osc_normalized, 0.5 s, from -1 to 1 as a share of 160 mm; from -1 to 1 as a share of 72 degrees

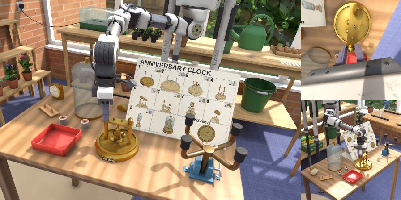R 863 -121 133, 1 0 -100, 87 50 0, 25. Base. Camera 1404 226 567, -82 -29 -50, -38 92 9

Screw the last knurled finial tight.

[-0.001, 0.004, 0.003, -0.008, 0.006, 0.790, 0.55, 0.000, 0.000, 0.000]
